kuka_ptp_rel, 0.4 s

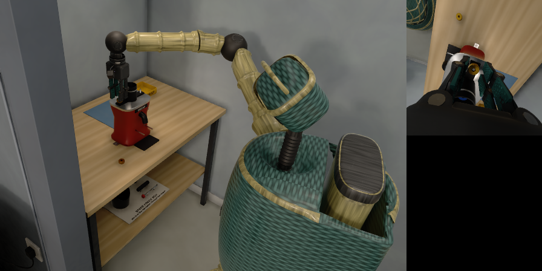R joints 127 46 61 90 114 89 -46, 793 -317 250, 0 0 -100, 99 -13 0, 31. Torso joints 470. Base. Camera 58 810 991, 24 -79 -57, -93 -35 10

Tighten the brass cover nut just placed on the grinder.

PTP_REL {A1 -3.73, A2 1.38, A3 5.11, A4 0.28, A5 -2.76, A6 2.19, A7 -43.83}
